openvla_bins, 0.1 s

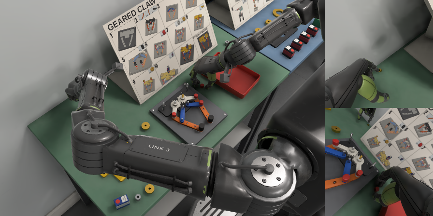R 144 -85 1155, 0 57 82, -90 -35 24, 22, tips 15 28 124, 23 66 126, 6 65 125, -10 40 66, -21 39 60. L -253 -26 1087, 0 58 82, 70 58 -41, 47, tips 15 -4 125, 15 -89 126, 6 -43 74, -10 -40 66, -22 -39 59. Base. Camera 915, 0 -57 -82

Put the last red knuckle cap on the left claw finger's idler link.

128 128 128 128 128 128 60 128 128 128 128 128 128 128 128 128 128 128 128 128 128 128 128 128 128 128 128 128 146 128 128 128 128 128 128 128 128 128 128 128 128 128 128 128 128 128 128
